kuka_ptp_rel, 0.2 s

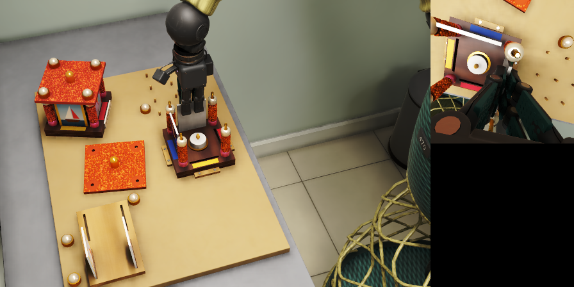R joints 145 26 18 119 -50 -43 31, 643 -236 120, 0 0 -100, 19 -98 0, 3. Torso joints 595. Camera 691 693 1077, -7 -64 -76, -99 11 0

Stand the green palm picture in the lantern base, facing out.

PTP_REL {A1 -0.12, A2 0.02, A3 0.09, A4 -0.08, A5 -0.03, A6 -0.05, A7 -0.21}
GRIP(0.0)
